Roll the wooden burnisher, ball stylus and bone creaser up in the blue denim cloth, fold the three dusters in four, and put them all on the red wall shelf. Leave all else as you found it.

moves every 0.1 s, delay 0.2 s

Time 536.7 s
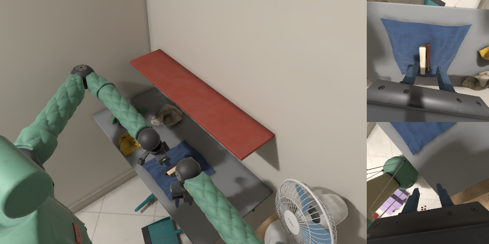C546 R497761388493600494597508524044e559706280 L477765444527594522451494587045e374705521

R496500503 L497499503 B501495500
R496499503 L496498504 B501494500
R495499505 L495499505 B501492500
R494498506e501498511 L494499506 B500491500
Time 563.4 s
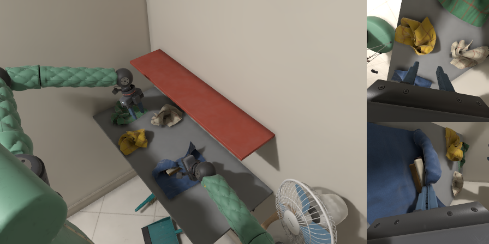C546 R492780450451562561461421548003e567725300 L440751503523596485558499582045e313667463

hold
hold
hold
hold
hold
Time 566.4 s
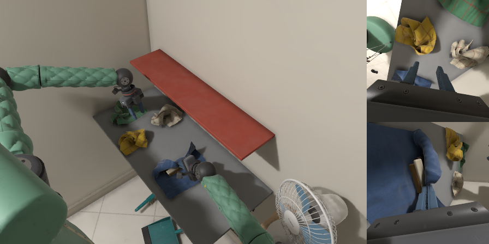C546 R492780450451562561461421548003e567725300 L440751503523596485558499582045e313667463

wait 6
R500498498
R500499497
R502500495
R503501494
R504501493500500501500
R504502493
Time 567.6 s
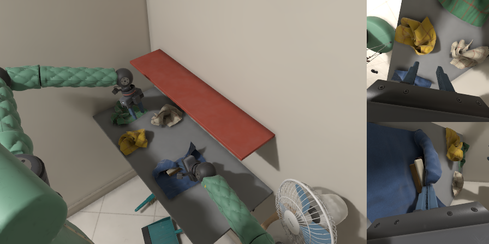C546 R493780449451562561461422548003e567725299 L440751503523596485558499582045e313667463

R504504493499500500500
R503505493499500499500
R503506494499500498500
R503505494
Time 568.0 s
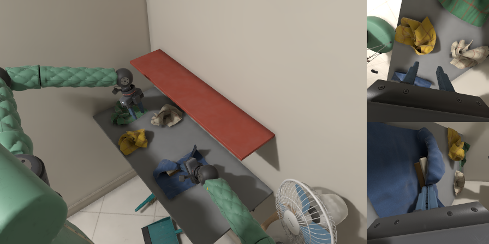C546 R495782447451562561462422549003e568726297 L440751503523596485558499582045e313667463

R502502496499500499500
R501501497
hold
hold
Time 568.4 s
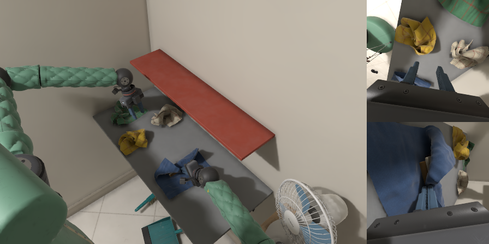C546 R496784445452564560460423550003e568726296 L440751503523596485558499582045e313667463

hold
hold
hold
hold
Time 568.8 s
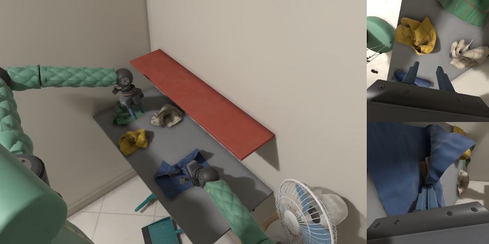C546 R496785445452564560460423550003e568726296 L440751503523596485558499582045e313667463

hold
hold
hold
hold
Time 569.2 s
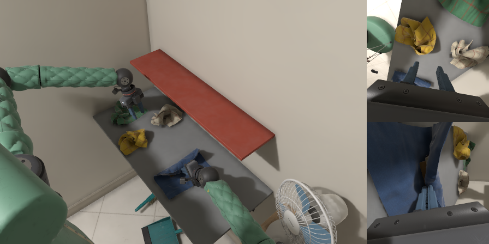C546 R496785445452564560460423550003e568726296 L440751503523596485558499582045e313667463

hold
hold
hold
hold
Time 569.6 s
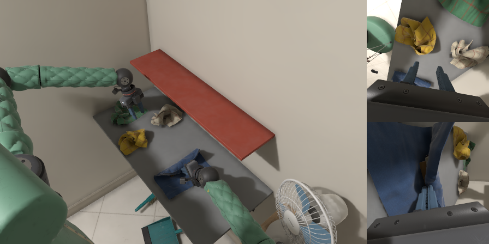C546 R496785445452564560460423550003e568726296 L440751503523596485558499582045e313667463

hold
hold
L501498497500499500500
L503499495499497500497
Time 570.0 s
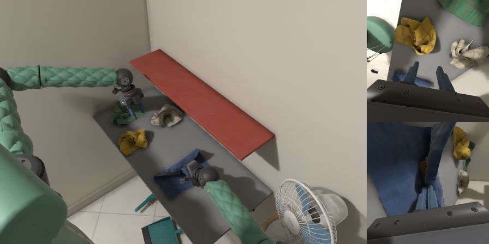C546 R496785445452564560460423550003e568726296 L440751503523596485558499582045e313667463

L506500492496494500500
L509502489494490500500
L512503486493488500497
L514503484493486499494
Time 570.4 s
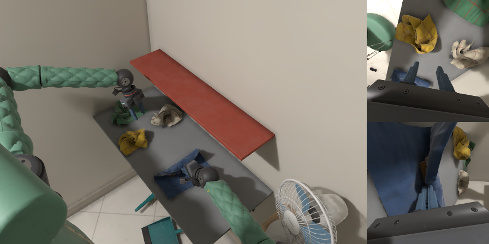C546 R496785445452564560460423550003e568726296 L441751502524596484554500584042e314667464

L514502484493486499500
L514502484492486500497
L514503484492486500500
L515503484492486499497
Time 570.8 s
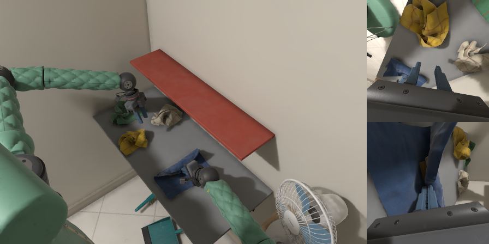C546 R496785445452564560460423550003e568726296 L447753496528594479537509592036e316668465

L514503485493486499500
L515502484492486500497
L515503484492486500500
L515503484492486500496
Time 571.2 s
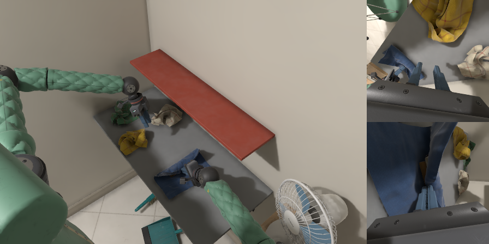C546 R496785445452564560460423550003e568726296 L453755491534591475518520596030e319669467

L515505484492486500500
L517506483492487501496
L518508482491488502500
L519509482490488503497
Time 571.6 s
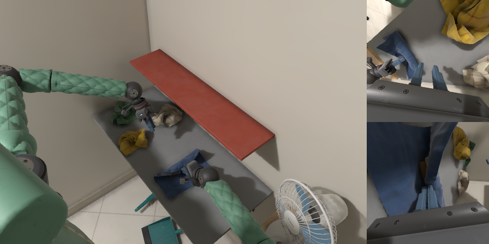C546 R496785445452564560460423550003e568726296 L459757485539588472498531595023e322670468

L519509482490488504500
L520509482490488504496
L519510482490488503500e526505511
L519510482490488503497e526506510
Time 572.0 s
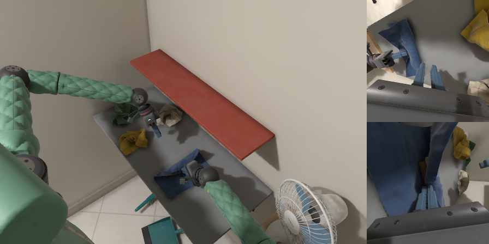C546 R496785445452564560460423550003e568726296 L468762478541585467480543588016e328672472

L520509482490488503500
L519510481490489504500
L517509483491490503500
L515507485492491503500
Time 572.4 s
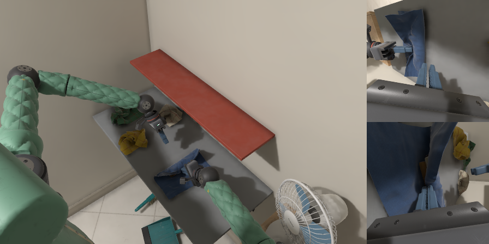C546 R496785445452564560460423550003e569726296 L476767471543582462463555575008e336674475

L510504489494493502500
L506502493497496501503
L503500496499498500503
L501499498500499500503
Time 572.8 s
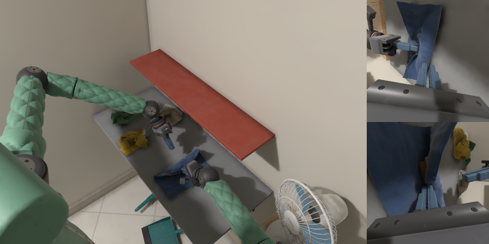C546 R496785445452564560460423550003e568726296 L483770465545579458452561563008e342677477

L499498499500500500496
L499498499
hold
hold
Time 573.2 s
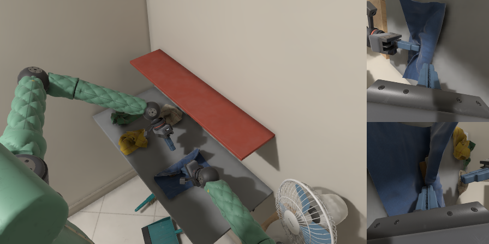C546 R496785445452564560460423550003e568726296 L483771465545579458451562561003e342677477

L500499498
L500500497
L499501496501500501512
L499502496501500502500
L500502495501501502500
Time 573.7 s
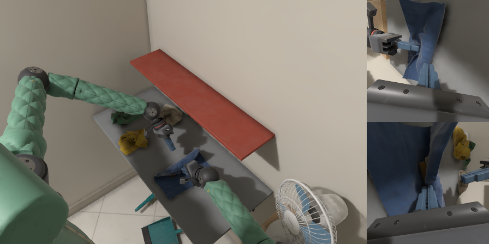C546 R496785445452564560460423550003e568726296 L484771465545578458451562561003e343678477

L500503494501501501511
L500503495501500501500
L499503495501500502500
L499502494501501502500
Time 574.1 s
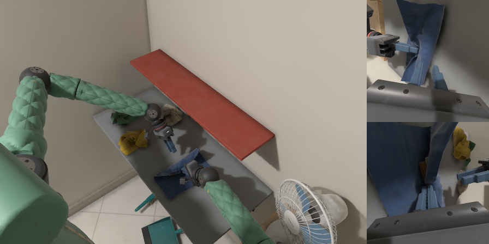C546 R496785445452564560460423550003e568726296 L483773463543580458450560563026e344678477

L500502494
L500502494501500501512
L500503495501500502500
L500503495501501502500
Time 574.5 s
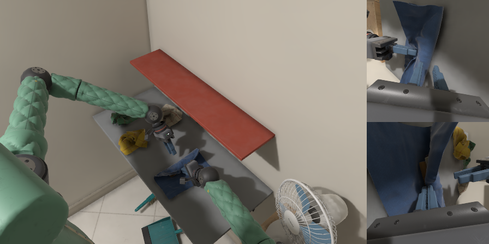C546 R496785445452564560460423550003e568726296 L483775462541581459449558564026e345678478

L500503495501501502500
L499503495
L499503495501500502506
L500503495
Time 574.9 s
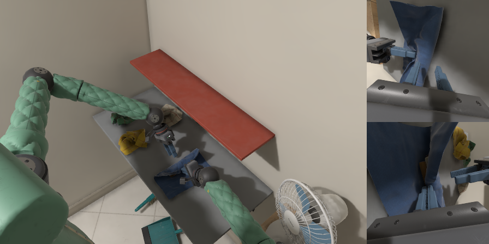C546 R496785445452564560460423550003e568726296 L483777460539583460448556565038e347679478

L501502495501501501500
L500503495501501502500
L500503495
L501503495501500501500
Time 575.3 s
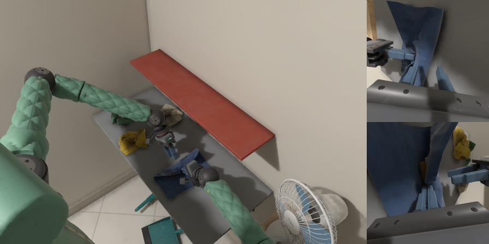C546 R496785445452564560460423550003e568726296 L484778458537584460447554565044e348680479

L501503495501501501500
L501503495501501502500
L501503495e514502503
L502503496500500501500
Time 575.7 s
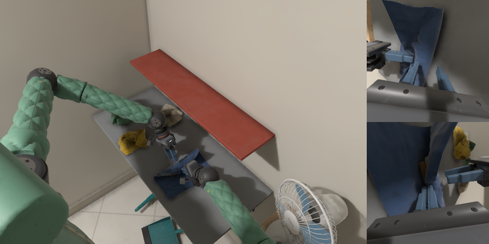C546 R496785445452564560460423550003e568726296 L484780457535585461447552567044e350680479

L502503496500500501500
L501503496501501501500
L501502496501501501500
hold
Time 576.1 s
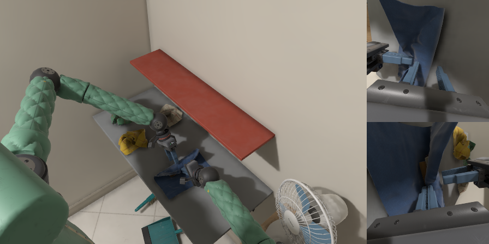C546 R496785445452564560460423550003e568726296 L485783456533586461446551567044e353680480

L500499498
hold
hold
R499498498500500500507 L500498498
R499498498500500500513
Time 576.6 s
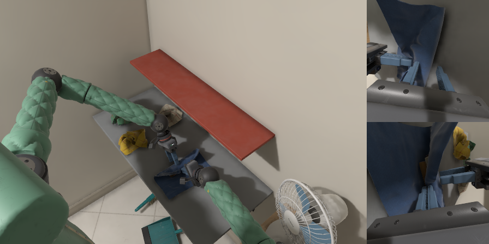C546 R496785445452564560460423550003e568726296 L485784455532587461446550568044e354681480

R500497498
R500496498
hold
hold
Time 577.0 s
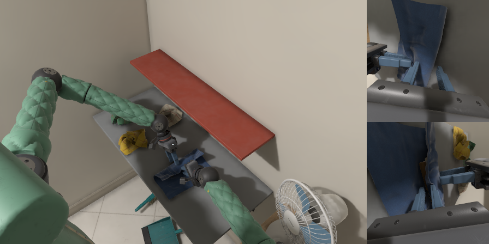C546 R496784445452564560460423550016e569726296 L485784455532587461446550568044e354681480

hold
hold
R501498498
R502498497
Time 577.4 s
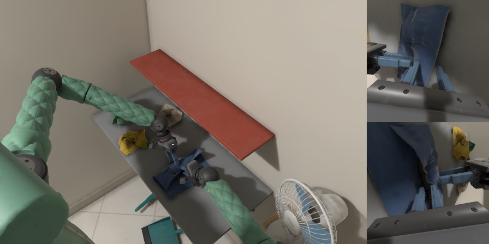C546 R496784445452564560460423550016e569725296 L485784455532587461446550568044e354681480

R504497494
R505496491500500500503
R507495488500500500503
R508495487500500500504
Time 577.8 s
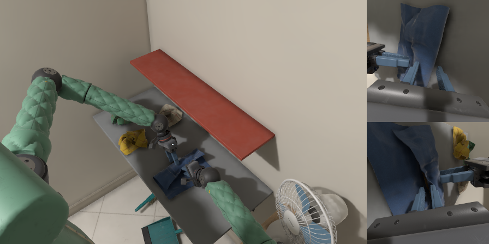C546 R498784443452564560460423550016e569725295 L485784455532587461446550568044e354681480

R510493483500500499500
R511490478499501498507
R513485472497502496500
R515481466496502494507
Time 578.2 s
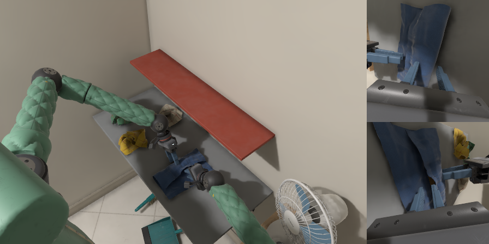C546 R501782438453565560459424550027e572724289 L485784455532587461446550568044e354681480

R515479463496502494500
R516479461496502494506
R515480463496502494500e513477477
R513483468497501495500e511479481
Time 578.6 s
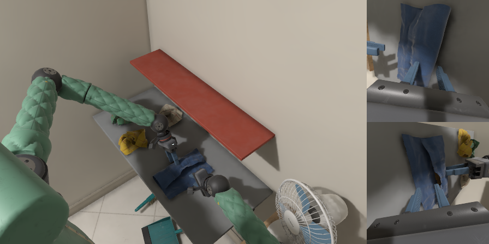C546 R508774424460571558455430556040e578716279 L485784455532587461446550568044e354681480

R508488478498501496500
R505493486498501498500
R501495494499500499500
hold
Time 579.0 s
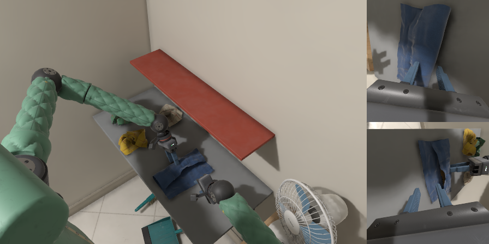C546 R513769413466576556452435559040e583708269 L485784455532587461446550568044e354681480

hold
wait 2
L500498498500500501500
L500498498501500501500
L500498498503500502505
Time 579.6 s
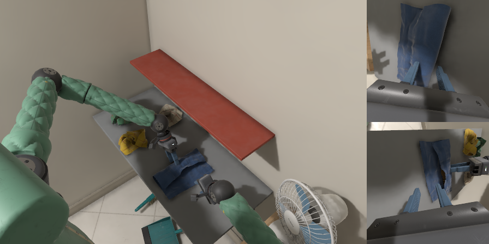C546 R513768412466576555452436560040e584707268 L485784455532587461446550568044e354681480

L501498497505500503500
L502498496506500505511
L501498495506500506500
L501498495507500506505
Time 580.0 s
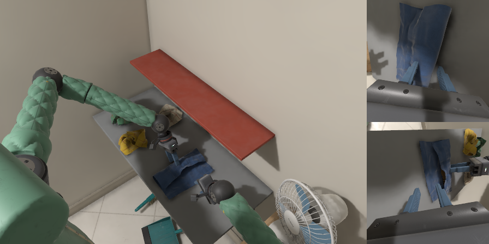C546 R513768412466576555452436560040e584707268 L485783454529589464445546569049e355680480

L501498495507500505500
L501499496507500505500
L500501497506500505500
L500503497506500504500e519499503
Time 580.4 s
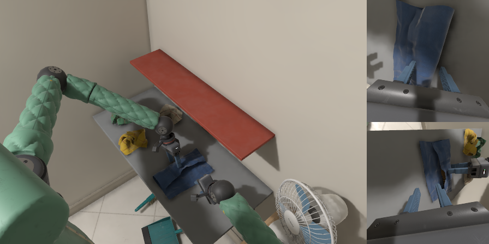C546 R513768412466576555452436560040e584707268 L486783453522594473441535573060e360680481

L501504498505500503500
L500504498505500503500
L499506498504500504500
L500505498504500504500
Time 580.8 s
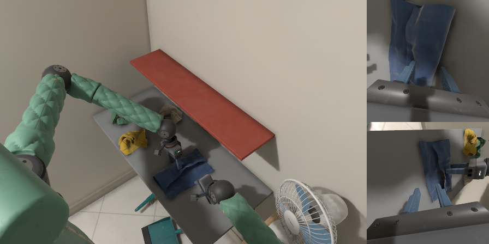C546 R513768412466576555452436559040e584707268 L487785452516597480439525575060e365679482

L500503499503500503500
L499501499502500501500
L499500499
L499499498501500500500
